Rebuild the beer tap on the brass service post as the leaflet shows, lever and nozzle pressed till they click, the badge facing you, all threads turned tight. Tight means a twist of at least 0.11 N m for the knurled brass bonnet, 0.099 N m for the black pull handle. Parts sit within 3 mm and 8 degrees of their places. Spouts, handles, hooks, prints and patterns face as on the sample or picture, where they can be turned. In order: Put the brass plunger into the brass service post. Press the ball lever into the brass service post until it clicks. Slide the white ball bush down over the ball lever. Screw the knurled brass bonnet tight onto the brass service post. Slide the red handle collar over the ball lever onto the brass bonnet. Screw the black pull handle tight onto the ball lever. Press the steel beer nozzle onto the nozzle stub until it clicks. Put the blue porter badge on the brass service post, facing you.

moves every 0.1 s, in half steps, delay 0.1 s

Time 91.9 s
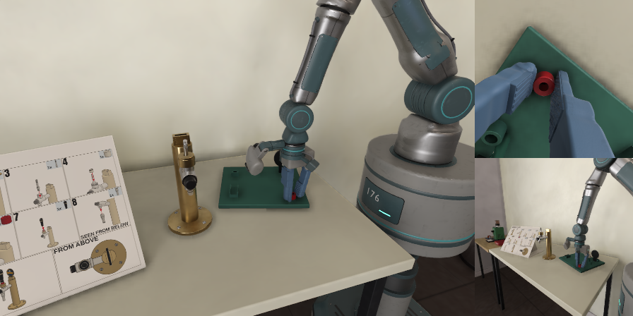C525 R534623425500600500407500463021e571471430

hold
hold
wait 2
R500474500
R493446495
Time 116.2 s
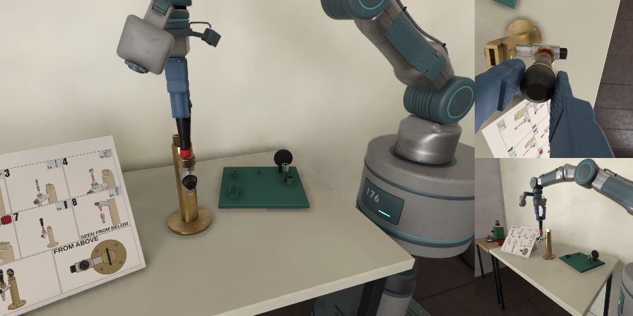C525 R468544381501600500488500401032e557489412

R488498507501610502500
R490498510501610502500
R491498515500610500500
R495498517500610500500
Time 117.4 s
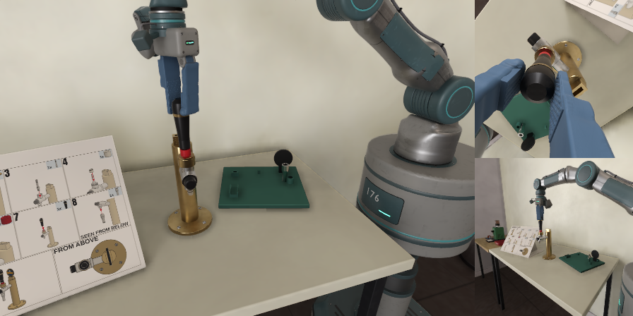C525 R466544388500600500435500576032e557488416

R506498501
hold
hold
R506498501500500500510
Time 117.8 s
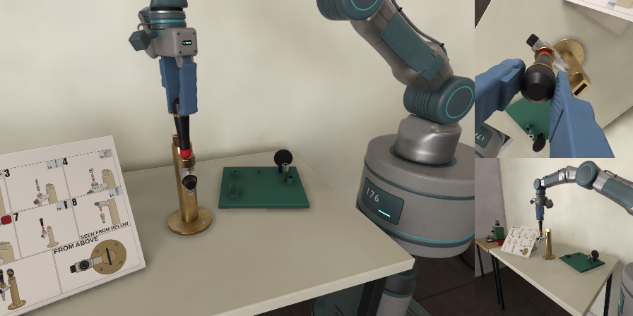C525 R466544388500600500435500576032e557488415

hold
hold
R503498500
R503498500500492500500
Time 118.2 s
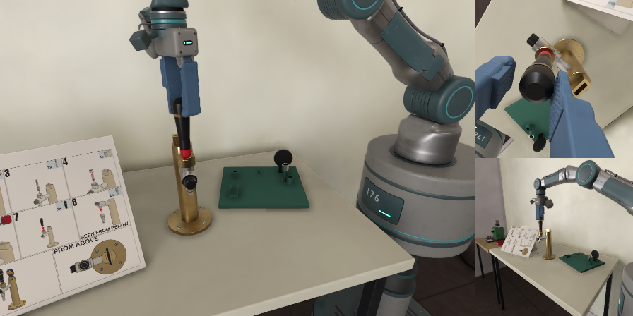C525 R466544388500600500435500576042e557488415

R498498497500452500500
R493496491501408502500
R493498485501386502500
R498498481501382502500
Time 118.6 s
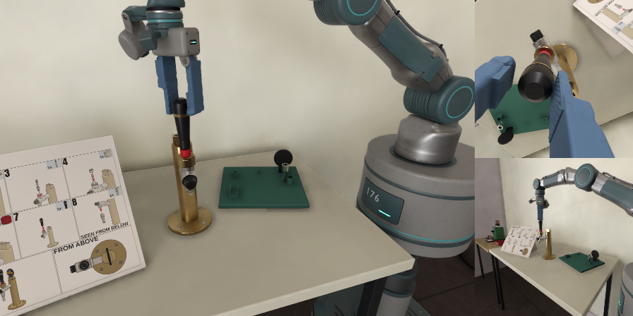C525 R464544386500600500405500531042e555492414

R503498482500380500500
R506498482500380500500
R510498484498382501500
R516498485500382503500
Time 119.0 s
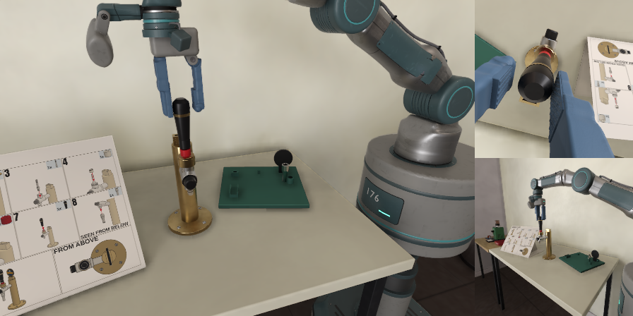C525 R464544382500600500415500447042e554494412

R520498489500382503500
R521496491500382500500
R520498497500382500500
R522498498500380500500
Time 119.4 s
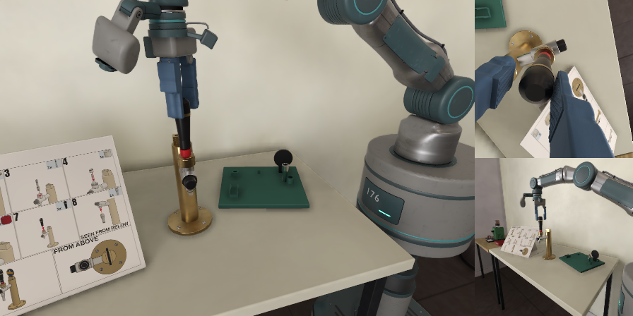C525 R468544380500600500486500401042e557489412

R522496503500380500500
R521496507500382500500
R519498511498382501500
R517498515500382503500
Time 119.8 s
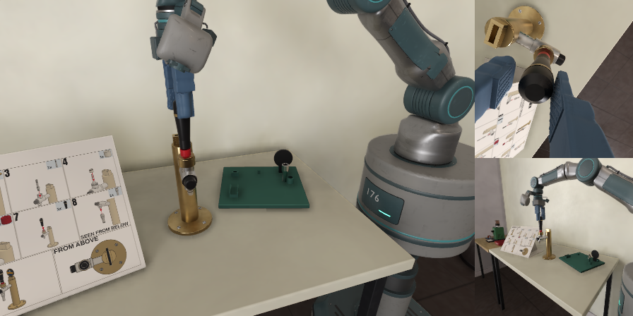C525 R472544382500600499574500433042e562484413

R514498517501382502500
R511498520503382500500
R503498520500382500500
R501496520500382500500
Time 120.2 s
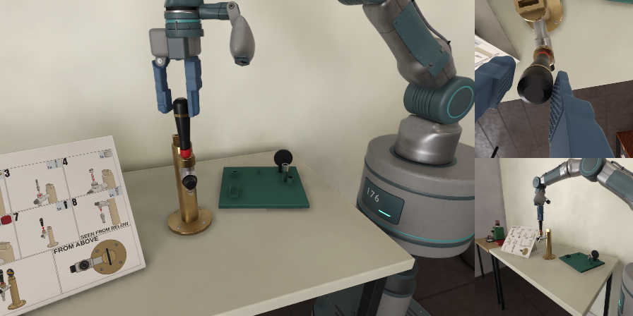C525 R473544385500600500600500502042e564480415

R498496520501382502500
R495498517501382502500
R491498515501380502500
R486498511501380502497
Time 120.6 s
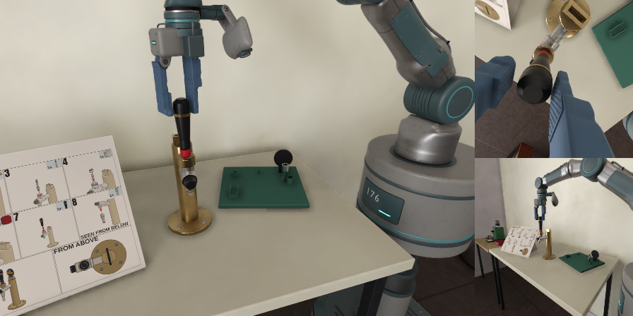C525 R472544388500600500563500578042e563481417

R485498507501382502500
R487498503501390502500
R494498499501430502483
R500498500501474502500
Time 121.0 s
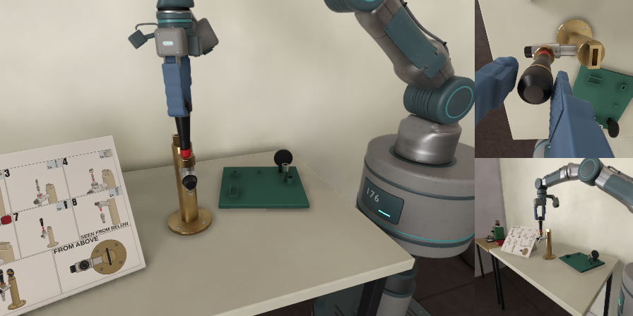C525 R468544389500600500495500600032e560485416

hold
hold
hold
R510498500500544500490
R516498498499590498500
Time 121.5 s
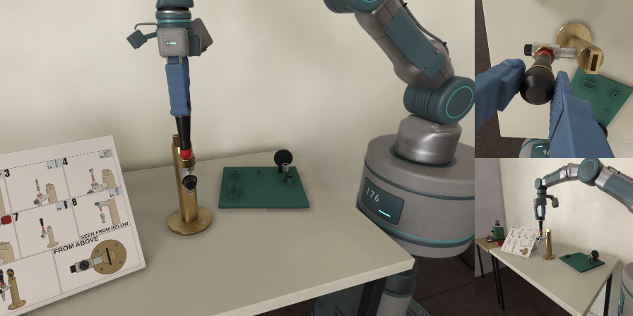C525 R469544389500600500496500600032e560484416

R519498495499610498500
R517498492499610498500
R515498490499608498500
R513498487499610498500
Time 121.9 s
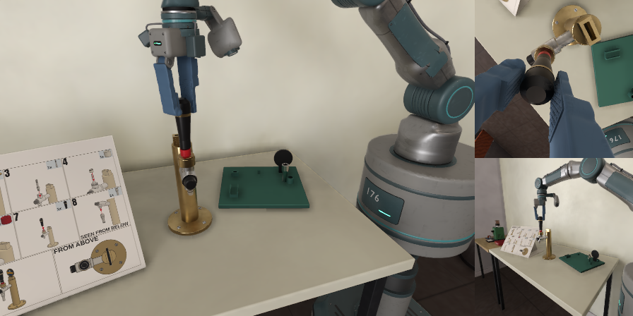C525 R472544388500600500568500573032e563481416

R510498487500610500500
R507498487500610500500
R504498486499610498500
R500498487499610498500
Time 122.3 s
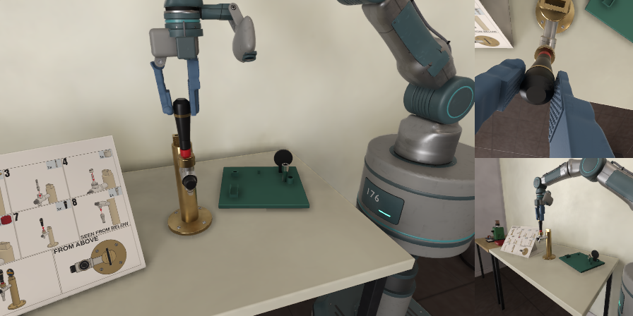C525 R473544385500600500600500502032e563481415

R497498487499610498500
R496498488500610500500
R494498489500610500500
R492498493500610500500
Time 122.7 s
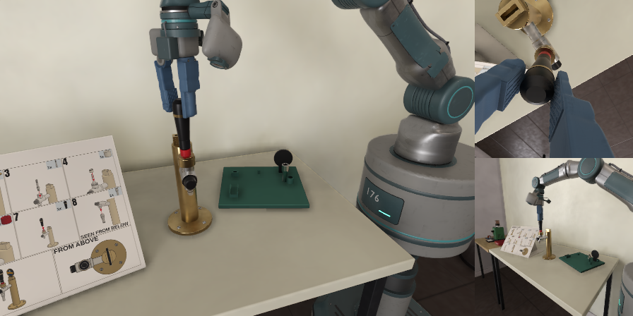C525 R472544382500600500570500429032e561484413

R489498496499610498500
R489498499499604498500
R493498501502580499500
R497498502502554499500
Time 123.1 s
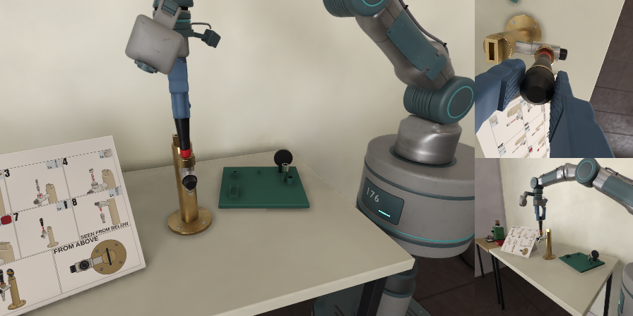C525 R469544381500600499501499400032e558488412

R500498503500540500500
R500498503500536500500
R500498503502536499500
R500498503502540499500
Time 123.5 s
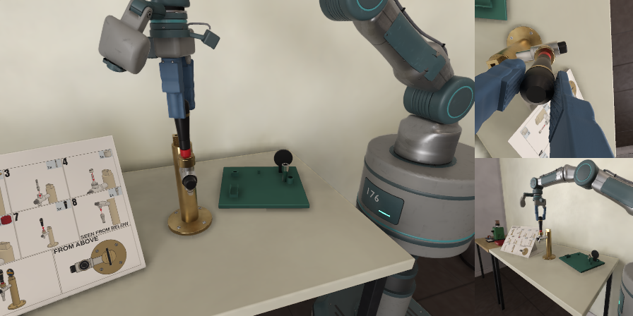C525 R467544381500600499472499404032e557489412

R497498505502566499500
R495498509500592500500
R493498513499606498500
R495498517499610498500
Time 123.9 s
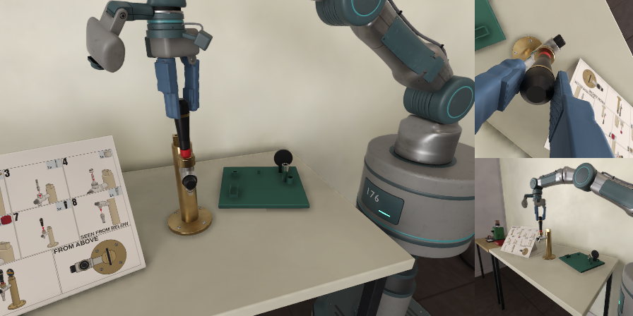C525 R465544382499600500426499432032e555491412

R498498517500610497500
R502498516502610499500
R505498516502610499500
R510498515502610499500
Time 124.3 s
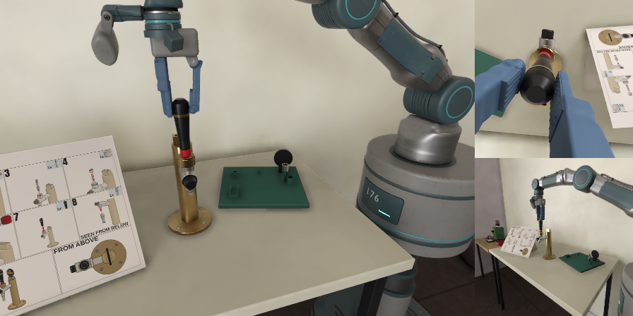C525 R464544385500600500400500507032e555491414

R512498516500610497500
R513498513500602497500
R512498508500566497500
hold
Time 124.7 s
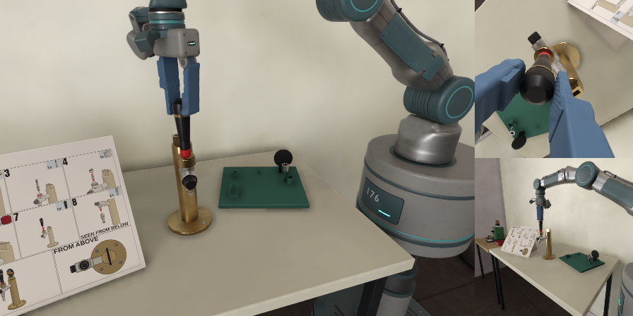C525 R466544388499600500432500573032e557488415

R506498501
hold
R506498501499500498510
hold
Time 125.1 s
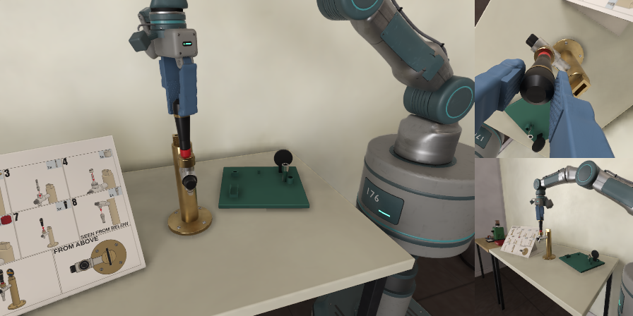C525 R466544388500600500435500576032e557488415

hold
hold
R503498500500492500500
R498498497501454502500
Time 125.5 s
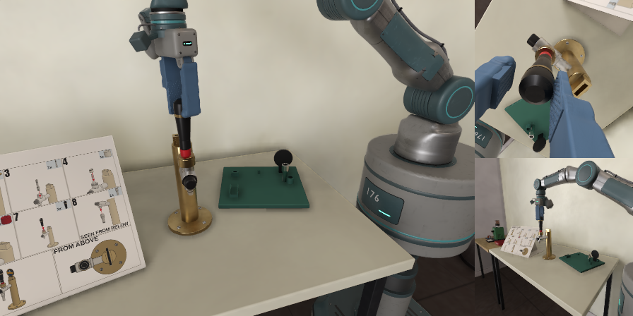C525 R466544388500600500435500576042e557488415

R494498492501412502500
R493500485501390502500
R496498483500386500500
R503496482500384500500
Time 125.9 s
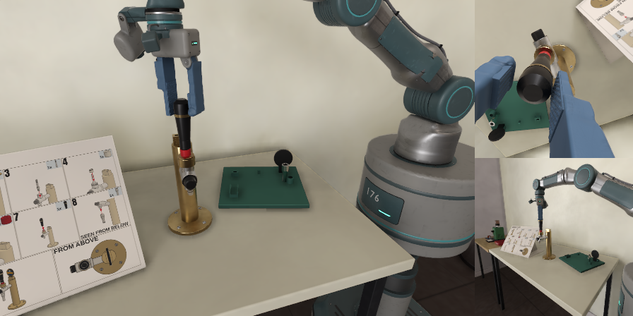C525 R464544386500600500403500523042e554493413

R508498484500384503500
R510498484500386503500
R514496486500386500500
R516498488500386500500
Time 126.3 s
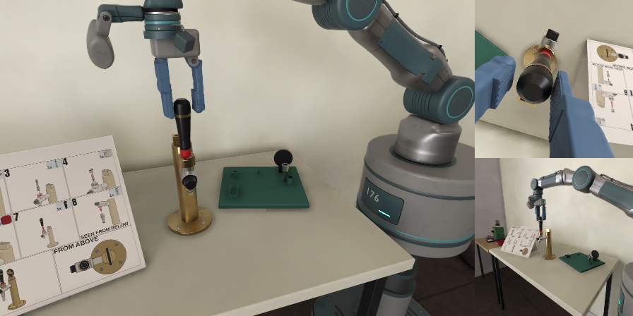C525 R465544382500600500418500442042e555493412

R518498491498386501500
R521496494498386501500
R522498498501386502500
R521498501501386502500
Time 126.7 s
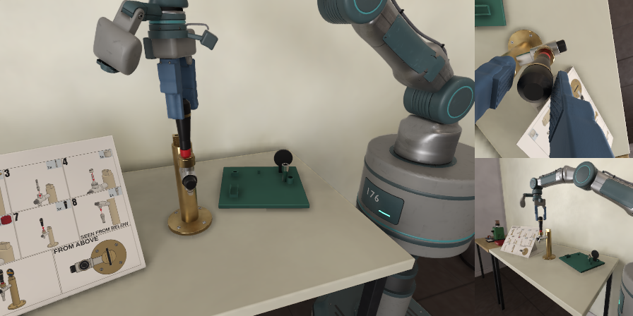C525 R468544380500600500488500401042e558488412

R521498504500386500500
R520496509500386500500
R516498513500386500500
R514496514500386500500
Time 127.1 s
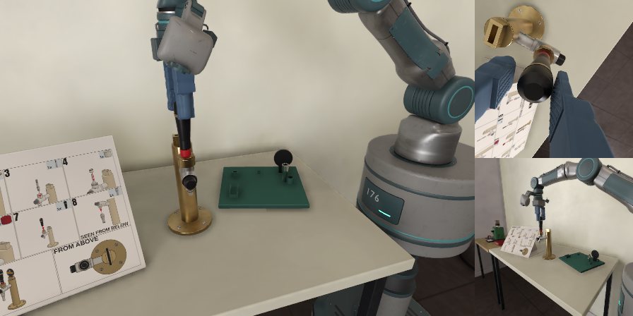C525 R472544381500600500566500425042e562483413

R511498517500386500500
R509498518501386502500
R505498519501386502500
R501496520501386502500
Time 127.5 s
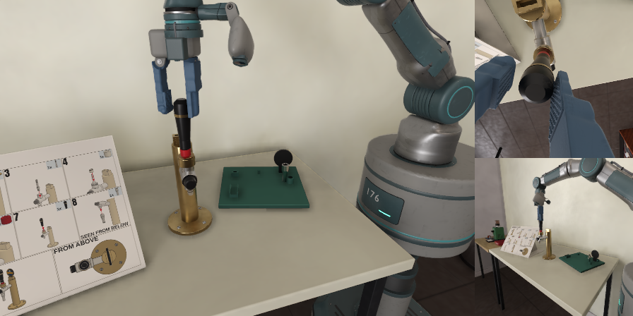C525 R473544385500600500600500498042e564480415

R497498518500386500497
R491498515500386500500
R490498510501394502500
R494498505501432502486
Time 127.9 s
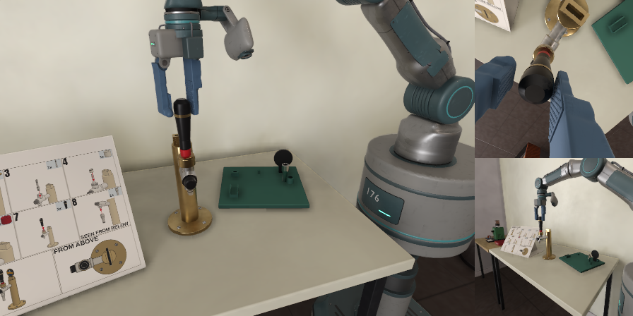C525 R472544388501600499569500573039e562482417

hold
hold
hold
hold
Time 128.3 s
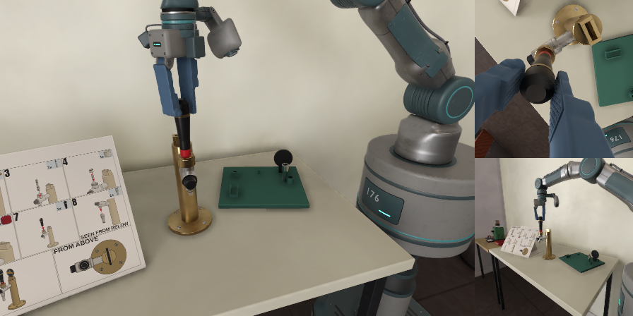C525 R471544388500600500553500585032e562482416

R508498497500546500490
R512498493500592500500
R514498489500612500500
R510498487500614500500
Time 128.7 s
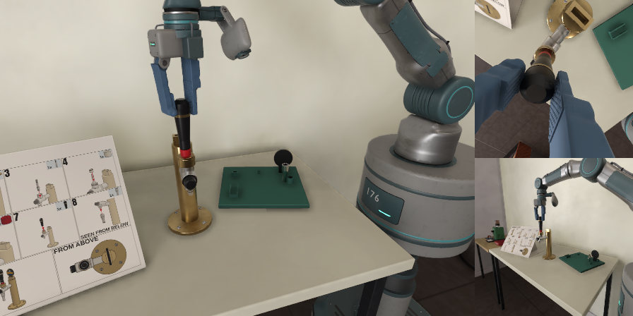C525 R472544387500600500588500547032e563481416

R506498485500614497500
R503498485500614497500
R500498484499614498500
R497498487500614500500
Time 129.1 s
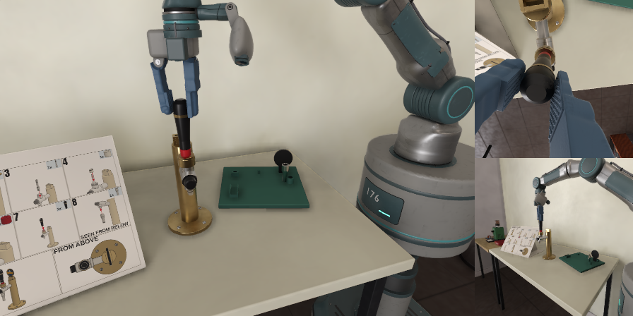C525 R472544383500600500590500456032e563482414

R496498488499614498500
R493498491499614498500
R489498493498614501500
R489498496500608500500
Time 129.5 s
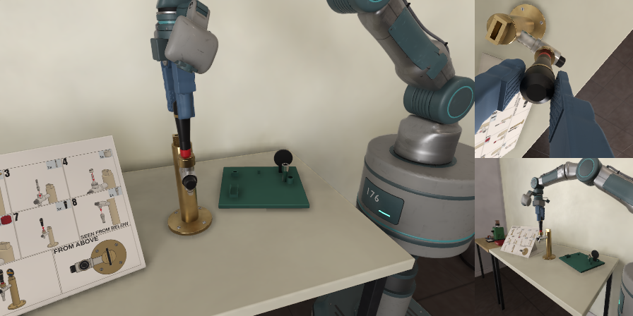C525 R470544381500600500540500408033e560486412

R507498505500472500490
hold
hold
hold
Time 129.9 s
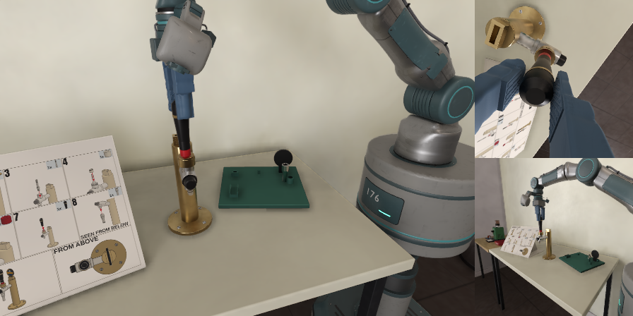C525 R471544381500600500551500414032e561485413

hold
R502496499500520500500
R499498498500536500500
R500498500500528500500
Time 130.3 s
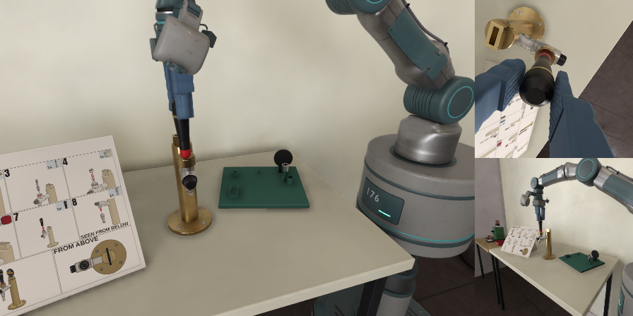C525 R470544381501600500539500408032e560486413

hold
hold
R500498500500520500500
R499498498500536500500
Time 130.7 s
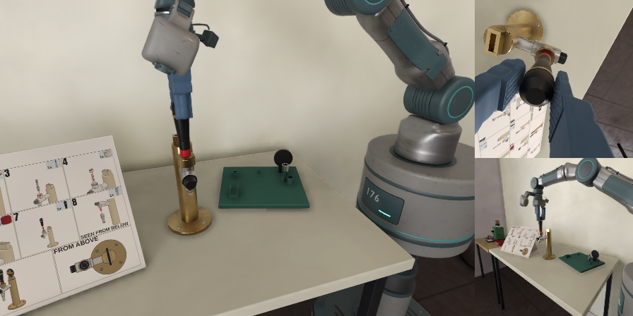C525 R470544381500600500531500405032e559486412

R500498500500528500500
R501498502500514500500
hold
hold
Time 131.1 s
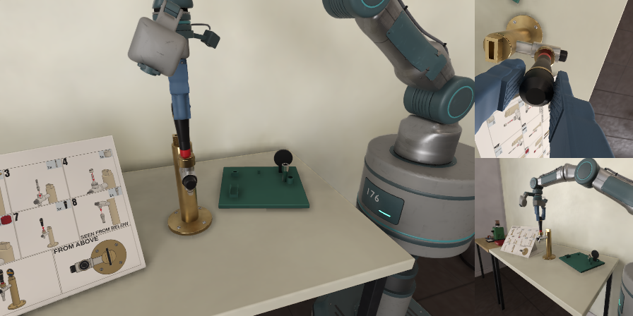C525 R469544381501600501521500402032e559488412

R504496502498494501500
R507496502498482501500
R507496502498486501500
hold
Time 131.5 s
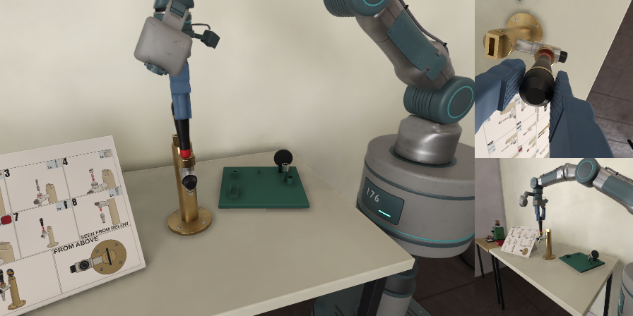C525 R470544381500600500530500404032e560486412

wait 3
R503496500
hold
hold
R507496502500484500500
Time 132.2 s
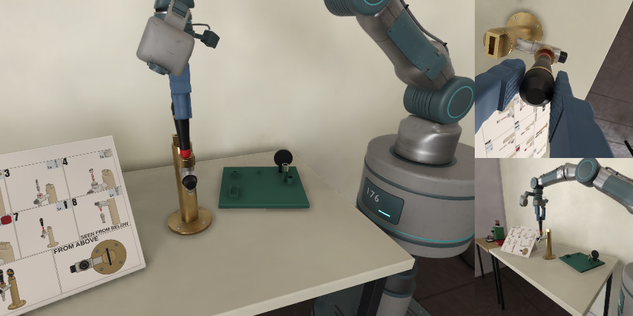C525 R470544381500600500530500405032e560486412

R510496503500470500500
R511496504500464500500
R509496505500470500513
R507496502500508500500
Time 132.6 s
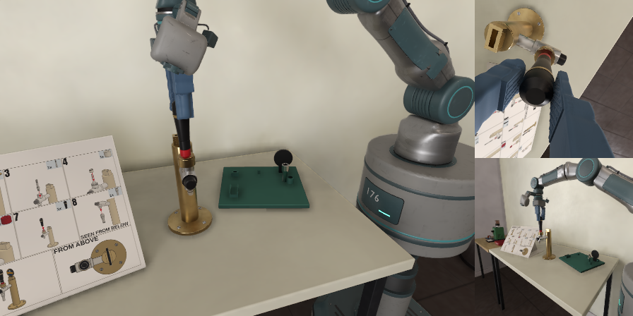C525 R471544381500600500551500414032e561484413

R506496501500546497500
R503498498500542497500
R503500498
R506498498
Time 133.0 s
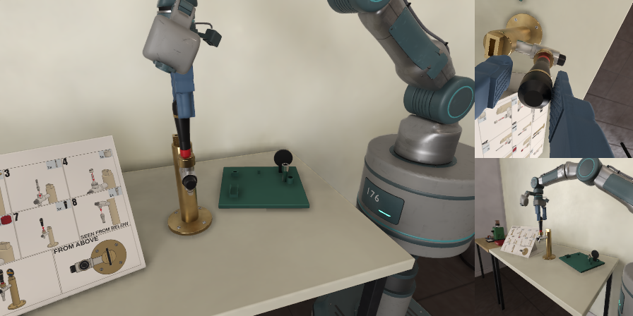C525 R471544381501600500530500405045e560485413

hold
hold
hold
hold
hold
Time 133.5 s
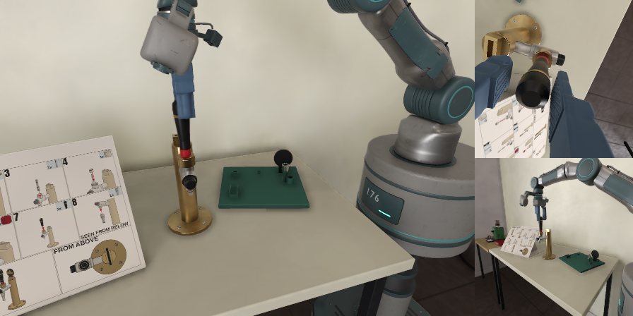C525 R472544381501600500530500405045e561485413

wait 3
R504474502
R508448507500500500488
R527432527502502496500
R548440551505502491500
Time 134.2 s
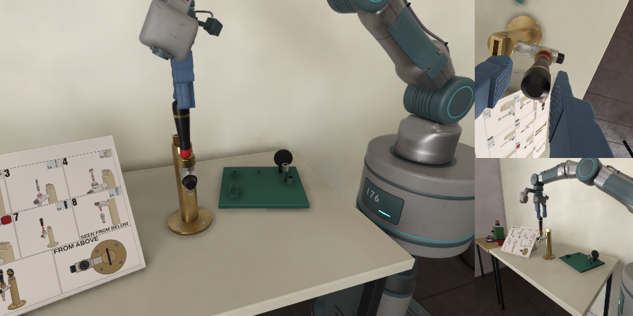C525 R473536383502600501530500404034e562484414

R566488570509504480500
R576544580512506470500
R578580581511506463500
R578584581513506462500
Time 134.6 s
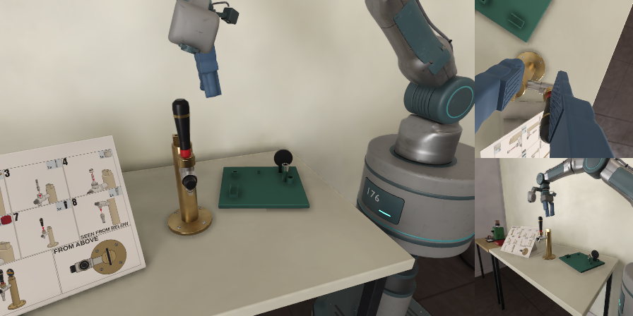C525 R488541398521598507526501404033e566477420

R579582580513508462500
R579582577512508460500
R578582579510510461500
R576582580510510461500
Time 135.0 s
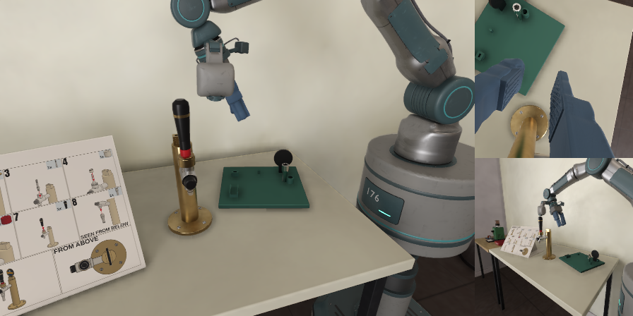C525 R504558415547587512521502402033e564478425

R578580579507510461500
R578578576507510461500
R578580576506512459500
R577578574504514461500
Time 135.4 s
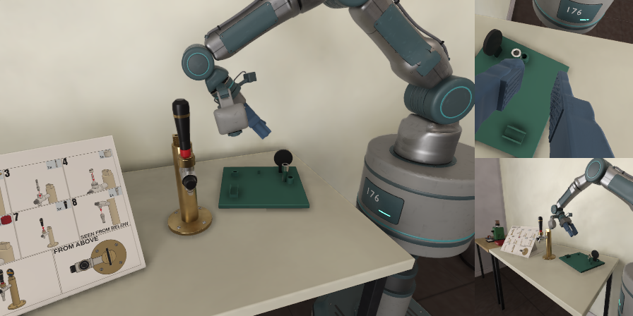C525 R520575431571570511514502401033e557484432

R574576574503514462500
R570574569503512465500
R556572555501510469500
R541566539500508474500
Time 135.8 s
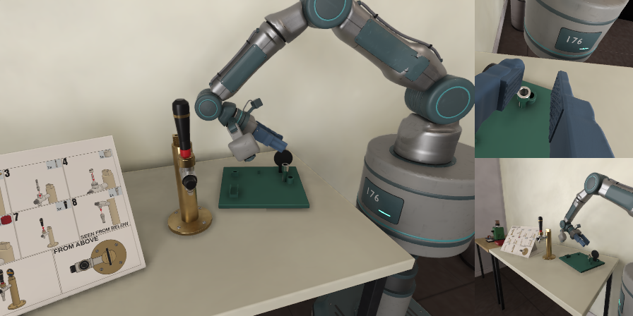C525 R534592445587549504504500400033e548496441

R523554520500504484500
R513540507500500490500
R506520501
hold
